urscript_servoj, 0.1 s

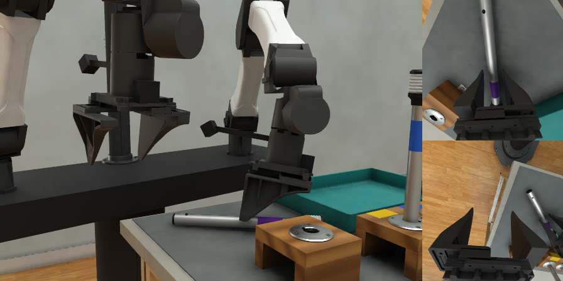R joints 19 21 84 79 91 19, 350 -188 139, -5 -3 -100, 0 100 -3, 75. L joints 30 42 79 52 79 73, 413 8 28, 1 -22 -97, -66 73 -17, 36. Camera 918 -444 260, -79 59 -16, 60 80 0
servoj([0.3294, 0.3646, 1.4616, 1.3723, 1.5854, 0.3287]) # right
rq_move(0) # right
servoj([0.5296, 0.7291, 1.3769, 0.9154, 1.3787, 1.2666]) # left
rq_move(131) # left

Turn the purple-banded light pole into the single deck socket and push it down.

servoj([0.5295, 0.7424, 1.4002, 0.8914, 1.3781, 1.2752]) # left
